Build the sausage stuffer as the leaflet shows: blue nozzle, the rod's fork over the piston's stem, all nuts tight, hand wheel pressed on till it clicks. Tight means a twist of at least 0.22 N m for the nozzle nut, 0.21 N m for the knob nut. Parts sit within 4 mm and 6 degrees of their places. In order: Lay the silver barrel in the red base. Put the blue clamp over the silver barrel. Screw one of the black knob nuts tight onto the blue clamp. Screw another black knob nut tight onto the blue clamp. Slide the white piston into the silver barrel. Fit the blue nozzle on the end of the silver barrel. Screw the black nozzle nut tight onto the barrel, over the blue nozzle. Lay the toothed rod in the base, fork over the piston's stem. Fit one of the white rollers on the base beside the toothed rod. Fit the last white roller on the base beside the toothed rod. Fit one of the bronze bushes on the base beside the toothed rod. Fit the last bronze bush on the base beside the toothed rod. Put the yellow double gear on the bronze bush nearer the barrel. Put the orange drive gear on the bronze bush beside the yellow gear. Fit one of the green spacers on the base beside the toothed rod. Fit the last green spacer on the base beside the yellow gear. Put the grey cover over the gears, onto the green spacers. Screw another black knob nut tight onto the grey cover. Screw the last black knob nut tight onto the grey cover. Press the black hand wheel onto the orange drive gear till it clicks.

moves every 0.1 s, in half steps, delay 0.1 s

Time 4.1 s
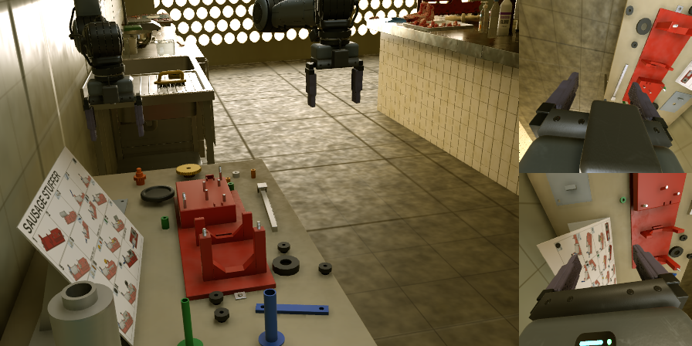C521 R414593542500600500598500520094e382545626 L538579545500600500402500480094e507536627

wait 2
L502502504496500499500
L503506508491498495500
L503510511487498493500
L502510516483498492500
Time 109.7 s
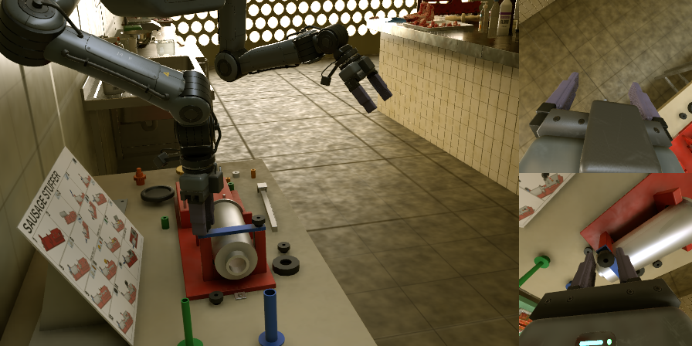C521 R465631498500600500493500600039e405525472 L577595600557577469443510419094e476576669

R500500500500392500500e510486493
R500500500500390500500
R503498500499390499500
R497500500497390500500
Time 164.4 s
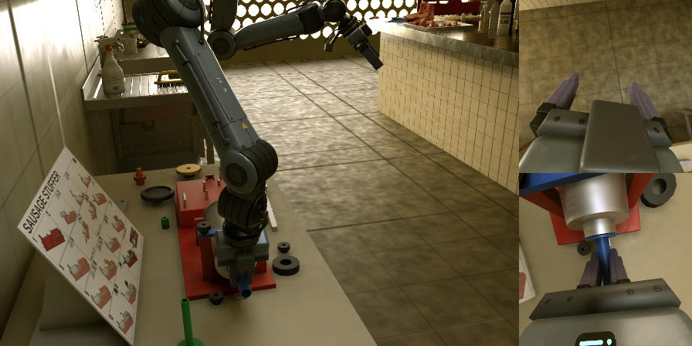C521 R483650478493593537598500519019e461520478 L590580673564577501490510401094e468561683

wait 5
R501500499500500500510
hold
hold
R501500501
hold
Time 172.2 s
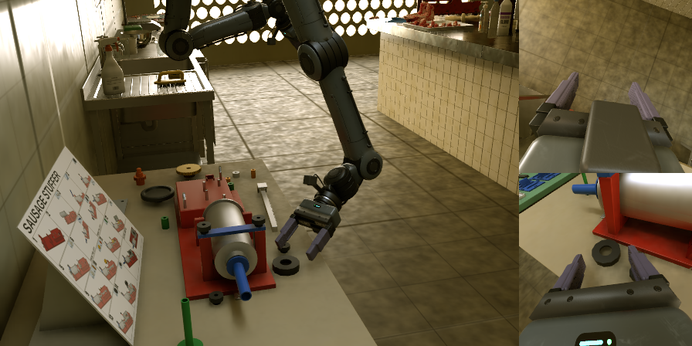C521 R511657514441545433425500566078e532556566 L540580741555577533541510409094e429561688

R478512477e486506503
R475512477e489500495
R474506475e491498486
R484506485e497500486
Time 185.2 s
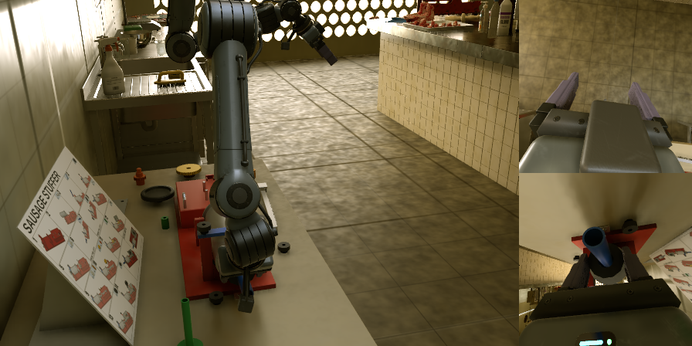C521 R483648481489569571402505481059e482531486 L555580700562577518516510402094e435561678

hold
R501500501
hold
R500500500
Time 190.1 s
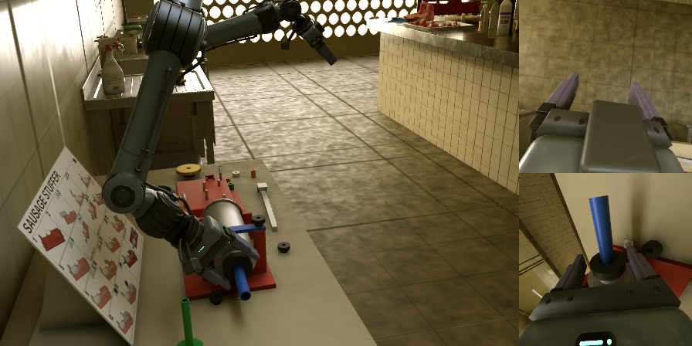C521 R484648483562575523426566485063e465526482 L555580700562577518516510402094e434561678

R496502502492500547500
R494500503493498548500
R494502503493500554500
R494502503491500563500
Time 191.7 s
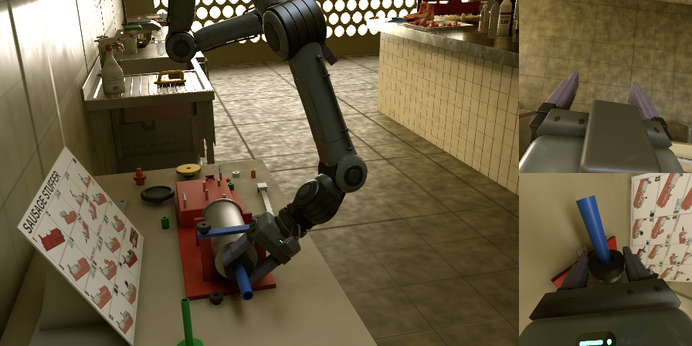C521 R481648483424565496436424487066e513532498 L555580700562577518516510402094e434561678

R500504497507500463500
R504502496510502452500e432416403
R507502501510500449500
R507502501511500442500
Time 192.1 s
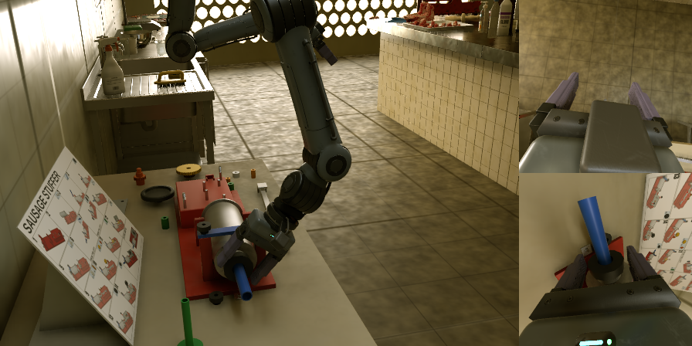C521 R481648482445584499418446483074e502515480 L555580700562577518516510402094e435561678

R507504504514502436500
R503500500515502432500
R504500501515500429500e438474478
R506500503513500430500
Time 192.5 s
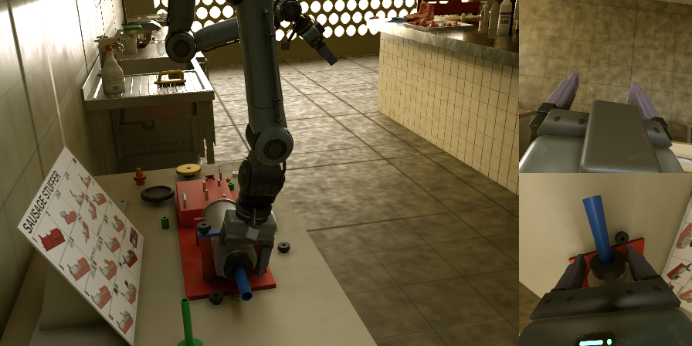C521 R483649483496599510402498480074e490504472 L555580700562577518516510402094e435561678

R506500500513500427500e422538504
R506498500513500430500e403558516
R499496499512500437500e391570529
R500496500512500440500
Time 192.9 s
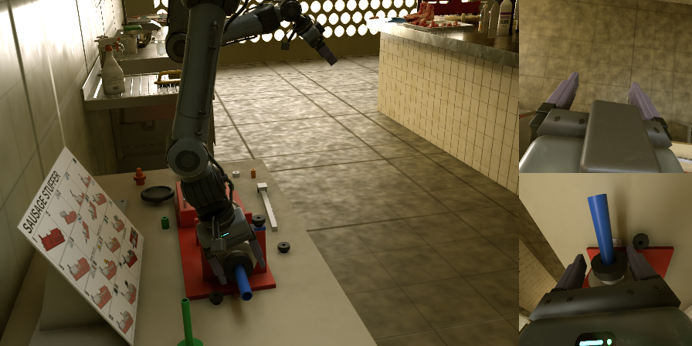C521 R485649483543588520413547483074e471514475 L555580700562577518516510402094e435561678

R500496500511500442471e379592573
R493496502506500459500
hold
R501502496496500513500
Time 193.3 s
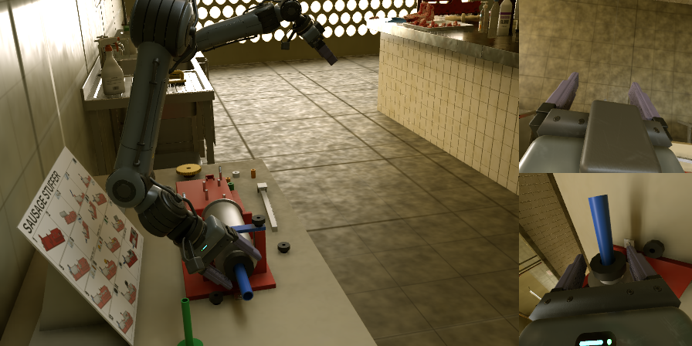C521 R484648484567571524430570486061e454528485 L555580700562577518516510402094e434561678

R503504497493500540500
R499504499490500554500
R497504497489500558500
R497504497488500563500
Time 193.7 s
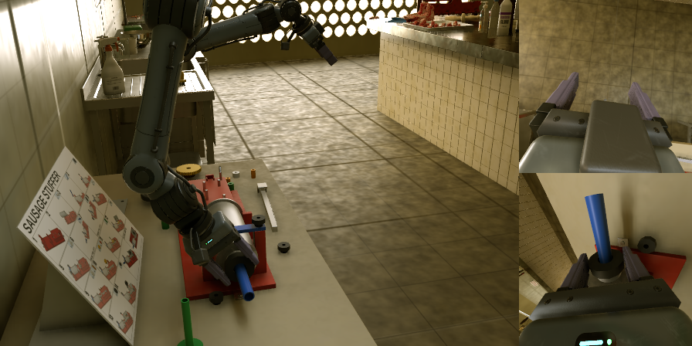C521 R484648483537591518410540482061e472511473 L555580700562577518516510402094e434561678

R496504499488500568500
R496504499487502570500e571472495
R494504497486500567500
R494502497486500567500
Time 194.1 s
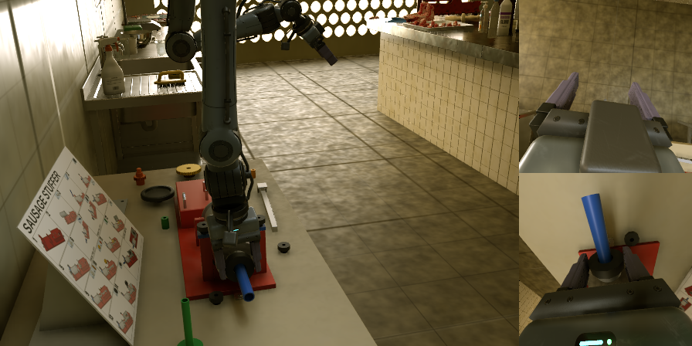C521 R483648483488599509403490480061e486504471 L555580700562577518516510402094e434561678

R494502497486502564500
R496502499488500557500e544576544
R496502499489500547500
R496502499491500541500
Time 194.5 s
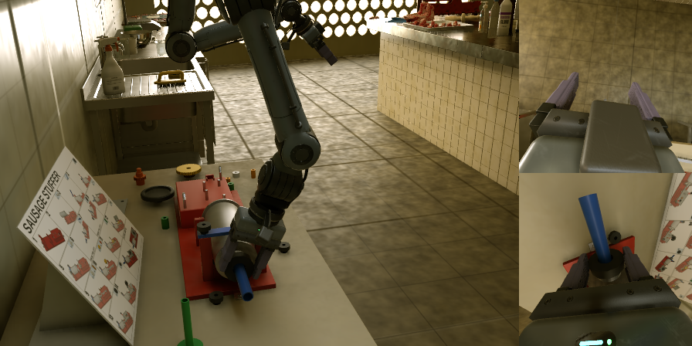C521 R482648483447585500416448483061e495518480 L555580700562577518516510402094e434561678

R493502499493500540500e556572569
R493502499493500540500
R497500500493498534513e558570593
R500500500495498517500
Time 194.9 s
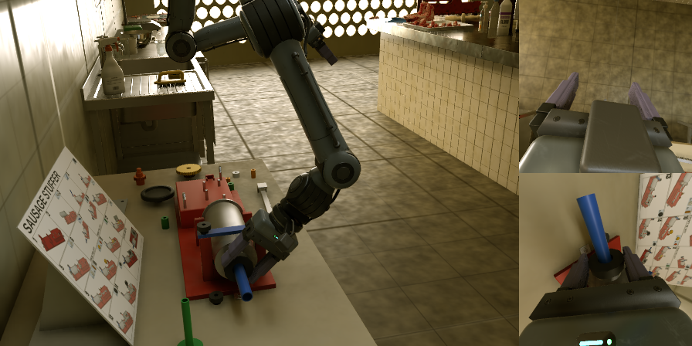C521 R481648483425566497434426487061e507534497 L555580700562577518516510402094e434561678

R499502501499498499500
R496504499502498480500
R499504499506500467500e442436413
R501502499507500460500
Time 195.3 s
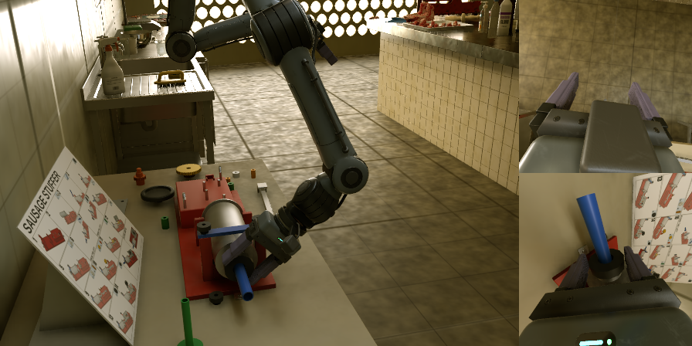C521 R481648483433575498426434485074e502527488 L555580700562577518516510402094e435561678

R506500497507500457500
R506500500509500456500
R504502501510500449500
R503502503512500440500
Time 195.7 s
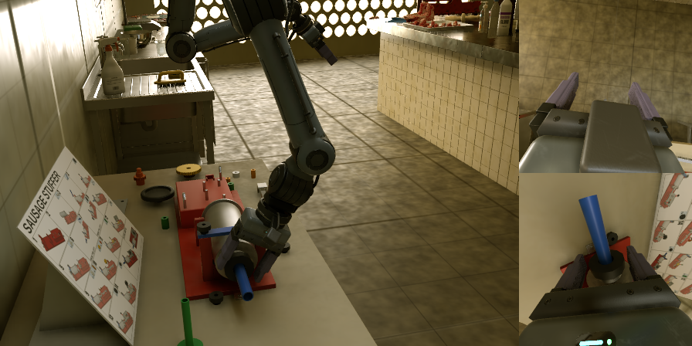C521 R482649483463593502409464481074e492511475 L555580700562577518516510402094e435561678

R503500503514502436500
R503500503515502434500e450472483
R504500501515500432500e432504494
R503498500515500429500e414534507
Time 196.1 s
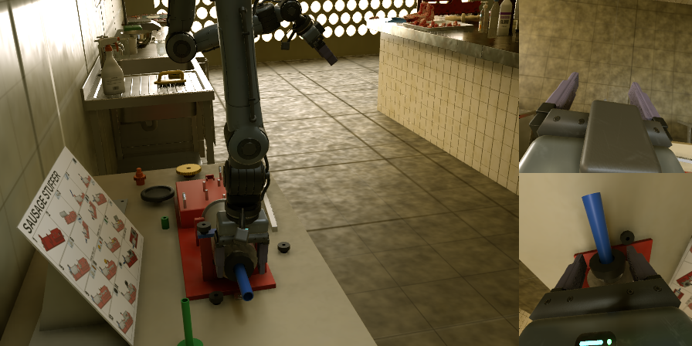C521 R484649484510599513403513481074e481505471 L555580700562577518516510402094e435561678

R501498499513500430500e397552522
R500498497511500433500
R500498497511500436500
R499496501510500443471
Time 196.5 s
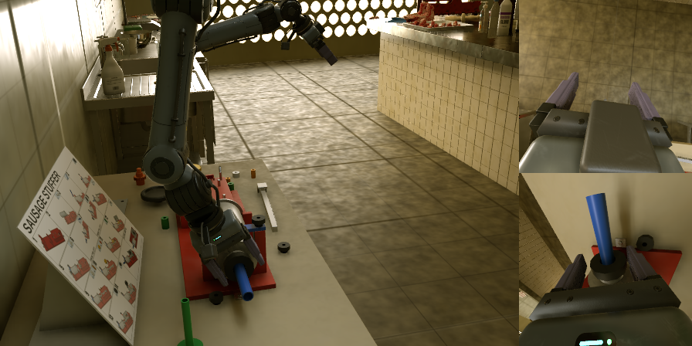C521 R485648483556580522421559485074e459519478 L555580700562577518516510402094e435561678

R494496503506500467500e431556556
hold
R498500496499500499500
hold
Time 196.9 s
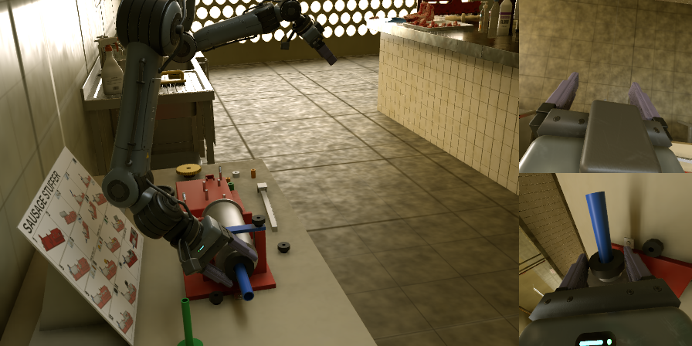C521 R484648484566571524430570487061e451526485 L555580700562577518516510402094e435561678

hold
hold
hold
R503504497494500524500
R500506497489500550500
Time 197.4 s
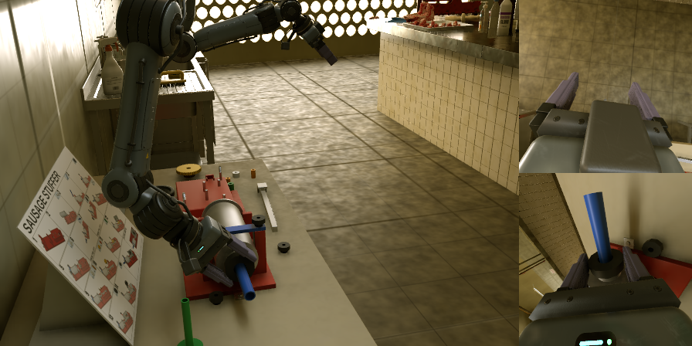C521 R484648484562575523426565486061e454522481 L555580700562577518516510402094e434561678

R499506499489500561500
R497506500488500563500e609430457
R497506500488500565500e607446474
R496506499488500568500e592464490
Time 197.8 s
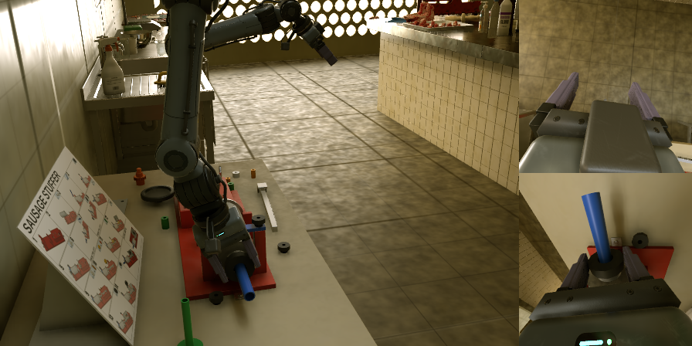C521 R483648484513598514403516481061e477506471 L555580700562577518516510402094e434561678

R496504499485500568500
R494504497485498566500e553522514
R494504497486500564500
R494502497488500563500
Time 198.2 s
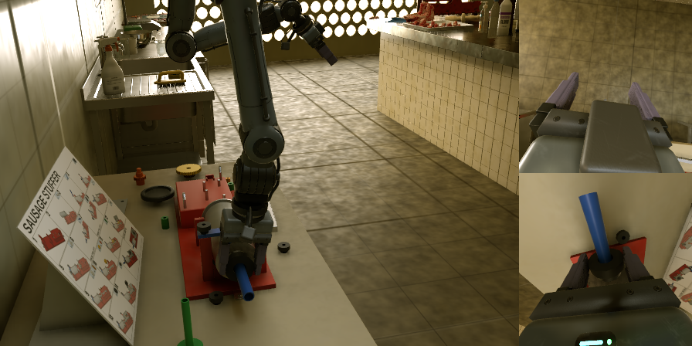C521 R482648483470595505406471482061e490508473 L555580700562577518516510402094e434561679

R497502497489498553500
R497502497490498543500
R496502499491498538500
R496502499494498538500e555574573
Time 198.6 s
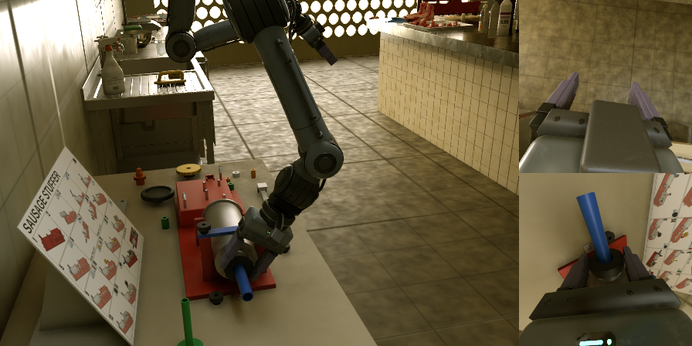C521 R481648483435576498425436486061e498524484 L555580700562577518516510402094e434561678

R496502499494498538513
R500500500494498527500
hold
R497504500503498491500
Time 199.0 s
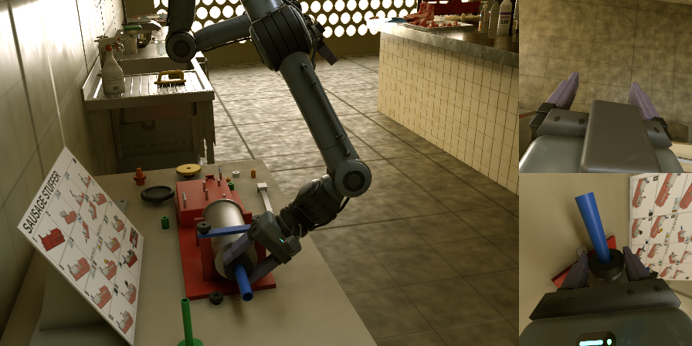C521 R481648483425566496435425487069e507536499 L555580700562577518516510402094e434561678

R497506500506498473500
R500502497506500462500
R506500497506500459500e444424422
R507500501507500460500
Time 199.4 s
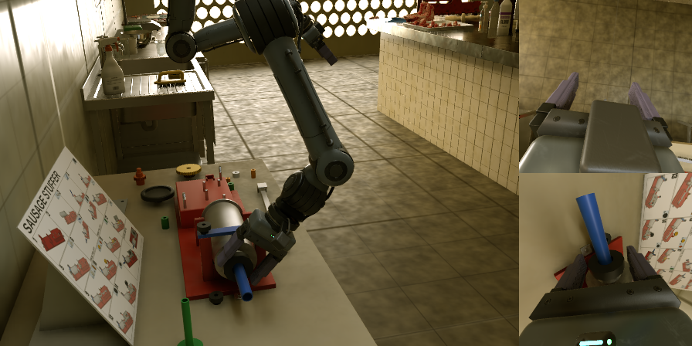C521 R481648483442581498420443484074e497522482 L555580700562577518516510402094e435561678

R504502501509500456500
R504502501513500446500
R503502500514500439500
R504500501514500436500
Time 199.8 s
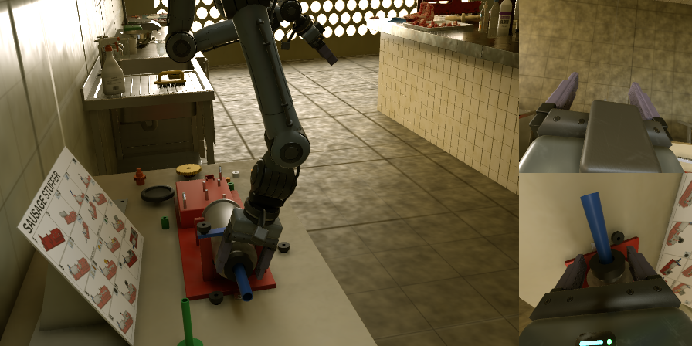C521 R482649483483598507403484480074e488507472 L555580700562577518516510402094e435561678

R504500504515500432500e450480486
R504500504515500429500e431512498
R501498501513500430500e408538510
R504498498514502433500
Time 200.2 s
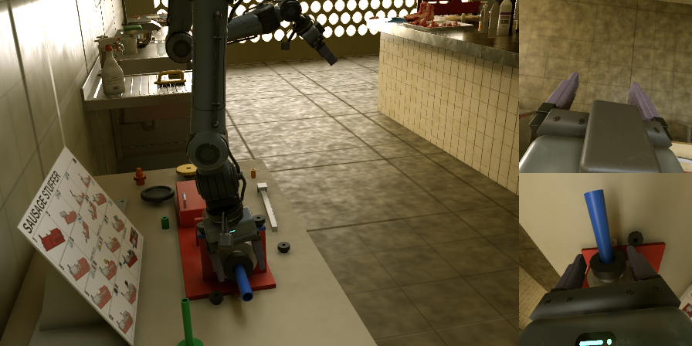C521 R484649484533593518408536482074e474508471 L555580700562577518516510402094e435561678

R501498496512502435500e391574546
R503496500511500436500
R494496500507498449471
R493498502
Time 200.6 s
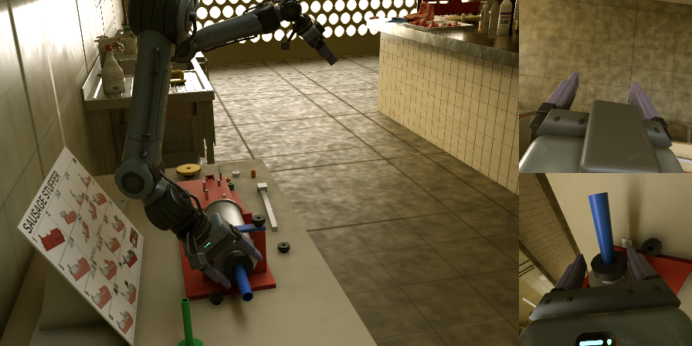C521 R484648484566571524430570486074e453524483 L555580700562577518516510402094e435561678

R500502500499500504500e498490493
R503504497494502533500
R500504497489502553500
R499504499488500560500
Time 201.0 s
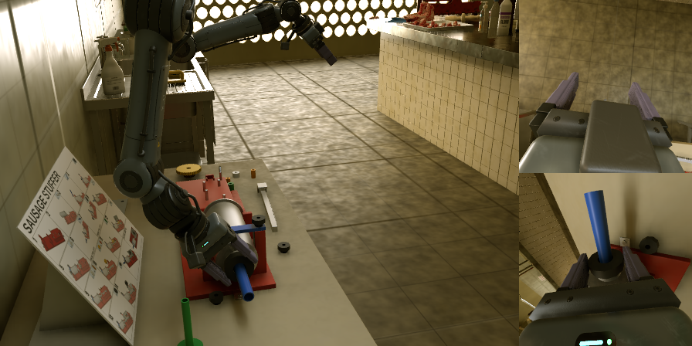C521 R484648484549585520416552483061e461515476 L555580700562577518516510402094e434561678

R499506499489500564500e608436464
R497506500488500568500
R497504500487500570500e585472495
R494504497485500568500
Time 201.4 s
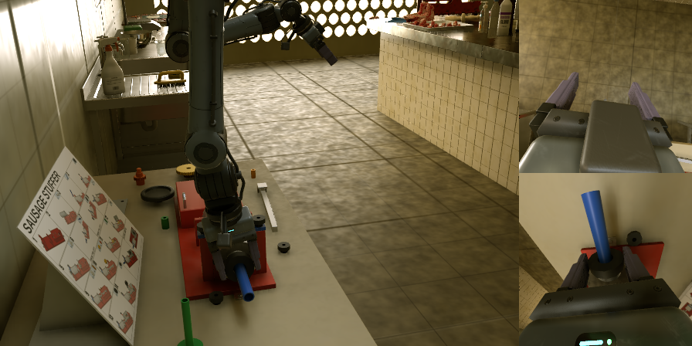C521 R483648484495599510402497480061e482504471 L555580700562577518516510402094e434561679

R494504497485500566500
R494502497486500564500
R496502496489500558500
R497502497490500548500
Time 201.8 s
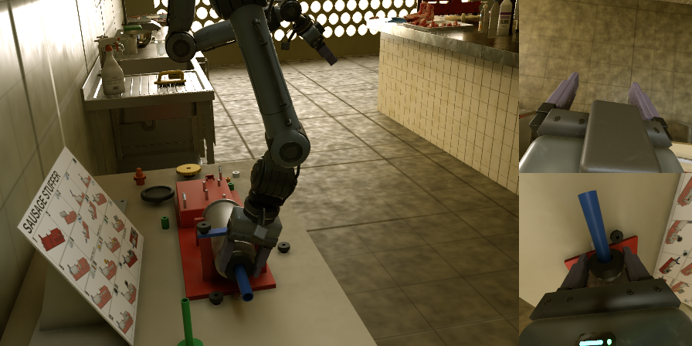C521 R482648483455589502412456482061e491515476 L555580700562577518516510402094e434561679

R497502497491500538500
R497502497493500537500e550568561
R496502499493498537500
R496500499491498536513e565574591
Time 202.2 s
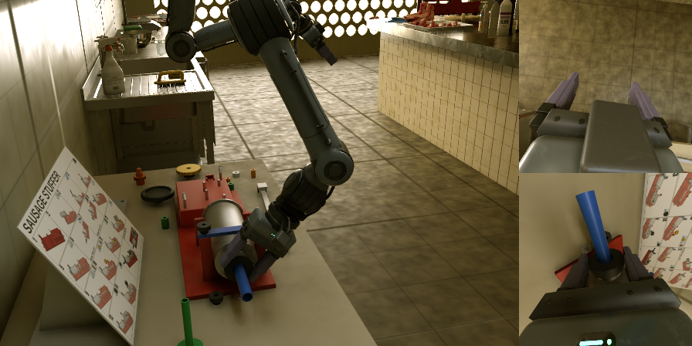C521 R481648483429570497431429486061e501530490 L555580700562577518516510402094e434561679

R500500500495498523500
hold
R497504497502500489500
R499504499505500472500e447444420
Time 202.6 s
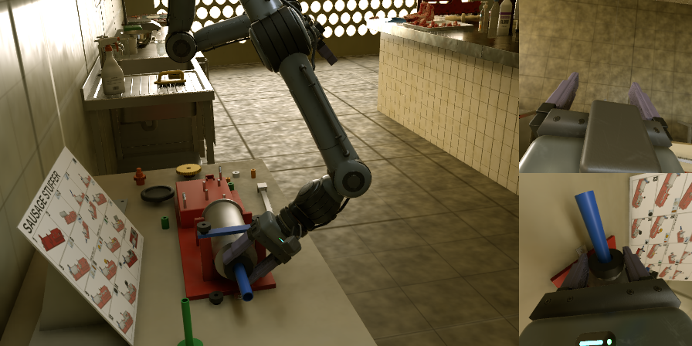C521 R481648483426567497433427487061e505534495 L555580700562577518516510402094e434561678

R500504497506500462500
R503504500507500460500
R507500501507500460500
R506500500507500457500
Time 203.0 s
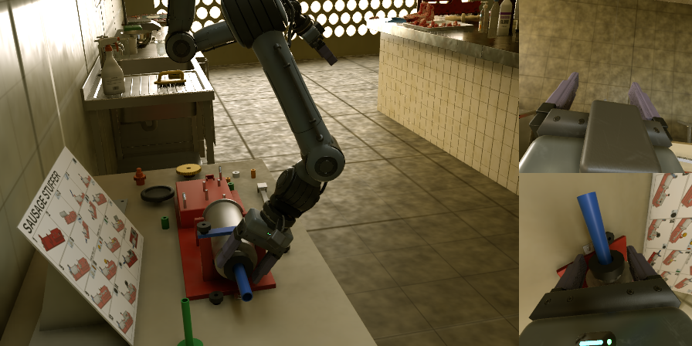C521 R482649483449586500415449483074e493519479 L555580700562577518516510402094e434561678

R503502500511500447500
R503502503514500439500
R503500503514500433500
R504500504515500432500e447476486
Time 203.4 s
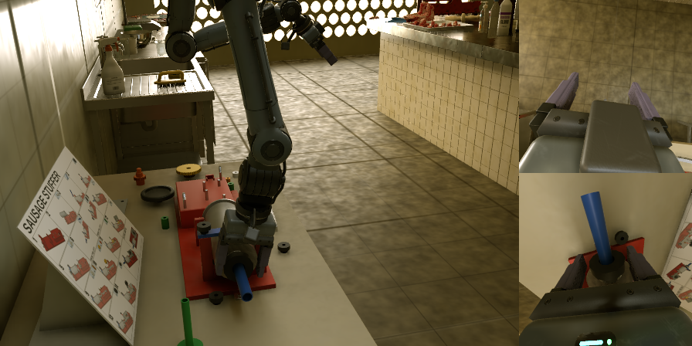C521 R483649484495599510402497480074e485505471 L555580700562577518516510402094e434561678

R504498504515500432500e423506497
R504496501513500430500e403534510
R503496497512500432500
R501496496511502433500e387572547
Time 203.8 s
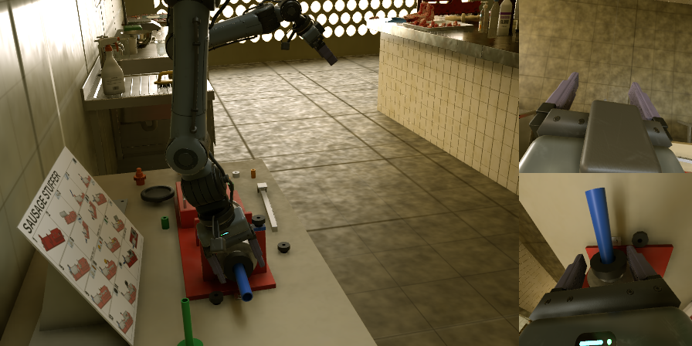C521 R484649484538591519411541482074e467510473 L555580700562577518516510402094e435561678

R503496497511502436500
R494496500508500450471
hold
R500502500499500504500
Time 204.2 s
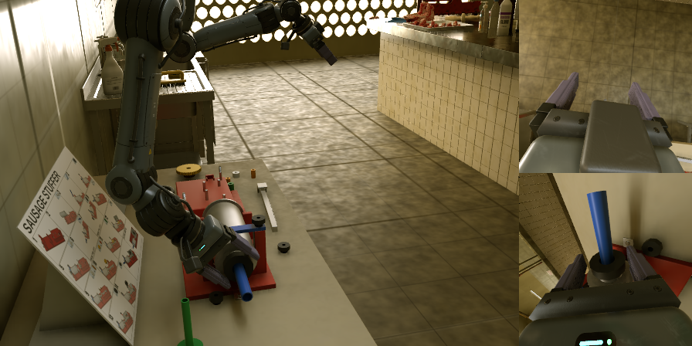C521 R484648484565572524429569486074e450525485 L555580700562577518516510402094e434561678

R504504496493500534500
R499504499489500556500
R494502500488500563500
R494502503488500565500e608434461
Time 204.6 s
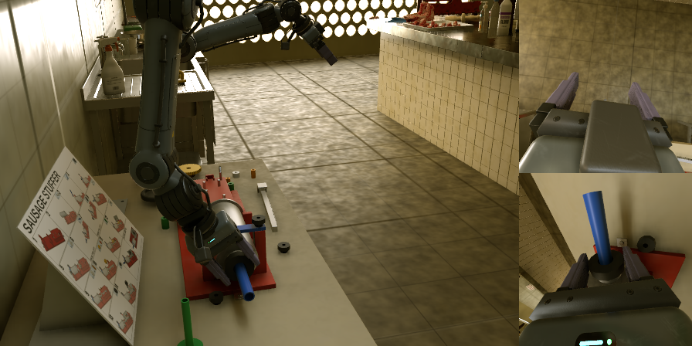C521 R484649484538591518410541483061e466510473 L555580700562577518516510402094e434561678

R494502503488498568500e605452478
R493500502489500570500e588474495
R493500499488500568500
R493500499486500567500
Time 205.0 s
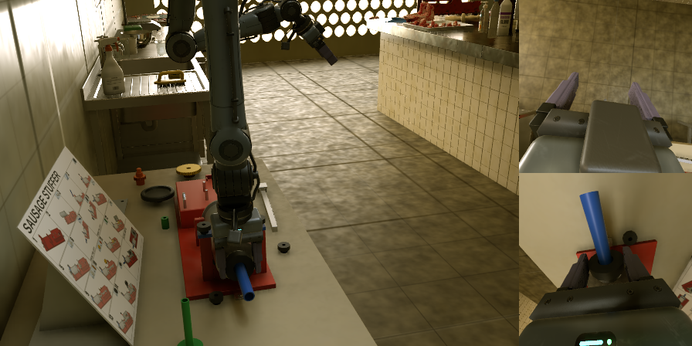C521 R482649484488599508403490480061e484505471 L555580700562577518516510402094e434561679

R496498499488502565500
R496498499489500558500
R497498500489500547500
R497498500490500540500
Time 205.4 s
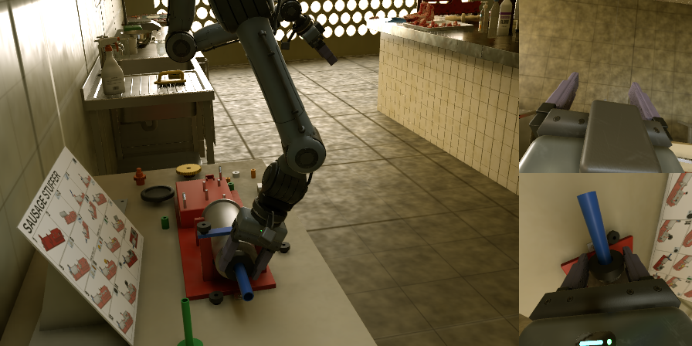C521 R481648483445584499418446483061e492520479 L555580700562577518516510402094e434561679

R497498500493500537500
R497498500493500537500e562568575
R497498500493500537513
R503496503496500524500
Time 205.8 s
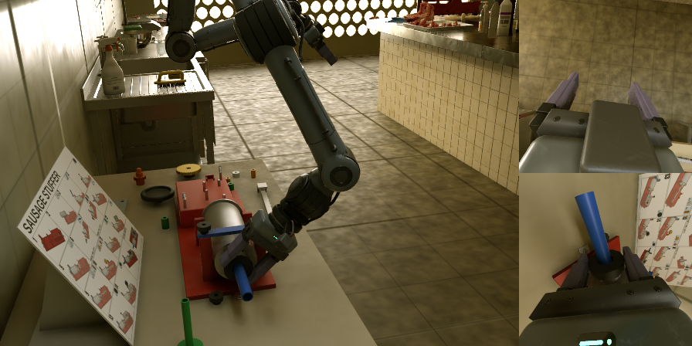C521 R481648483426568496433427487061e504535496 L555580700562577518516510402094e434561679

R503498503499500507500
R499502499502500489500
R499504499505500472500
R500500497506500464500e437430413
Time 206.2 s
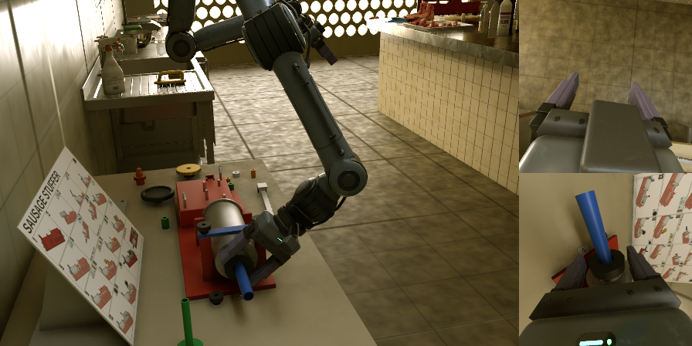C521 R481648483434575497426434485074e501531490 L555580700562577518516510402094e434561678

R506500500507500460500
R507502501507500460500
R504502501510500457500
R504502501511500447500
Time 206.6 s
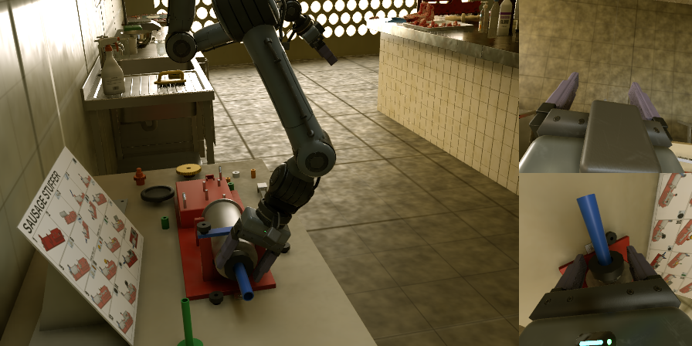C521 R482649483456590501412457482074e490516477 L555580700562577518516510402094e434561678

R504502501512500437500
R506500503515502434500
R506500505515502432500e450476486
R506500503513500430500e425506498
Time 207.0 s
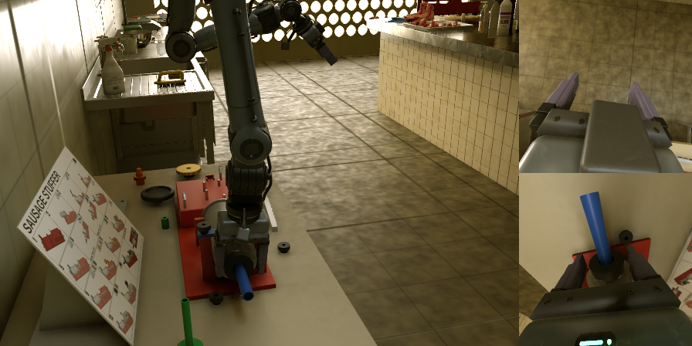C521 R483649484502599511402504481074e481504471 L555580700562577518516510402094e435561678

R501498501513500430500e401534511
R503496497513500430500
R501496496512500432500
R503496497511500433500
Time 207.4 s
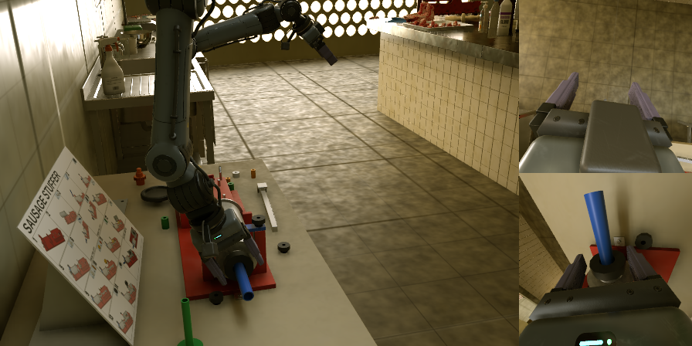C521 R485648484554581522420558484074e460515476 L555580700562577518516510402094e435561678

R496498502508500450471
hold
hold
R503498497
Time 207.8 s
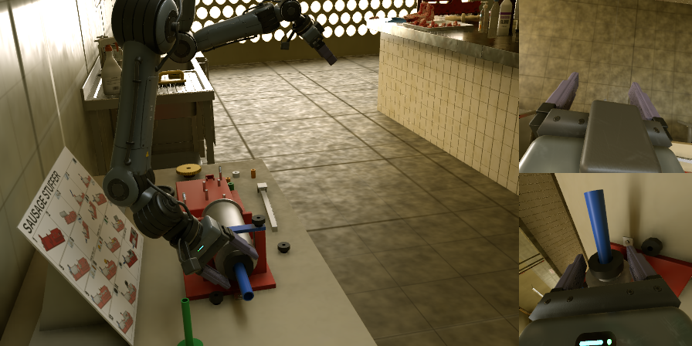C521 R485648484566571524430570486073e449525485 L555580700562577518516510402094e435561678

hold
hold
hold
R499500501
hold
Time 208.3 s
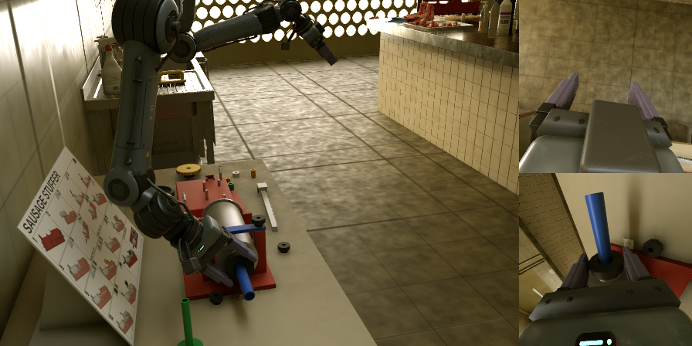C521 R484648484566571524430570486061e449525485 L555580700562577518516510402094e435561678

hold
R500502500495500526500
R500504500489500553500
R499504501489500564500
R496504504489500564500
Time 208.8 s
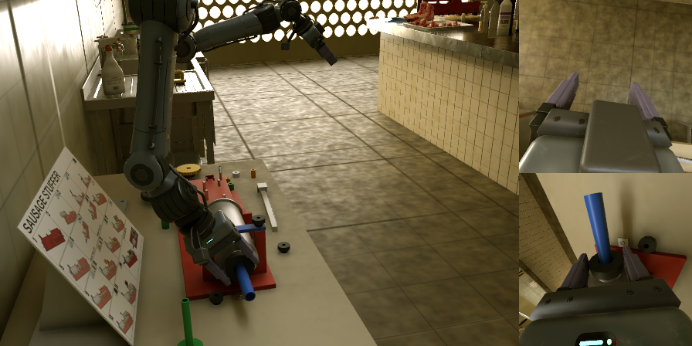C521 R484648484535592517409538482061e464511473 L555580700562577518516510402094e434561678

R494504503489500567500e600450476
R494504503489500567500
R493504502488502565500
R493504502486502564500e544528514
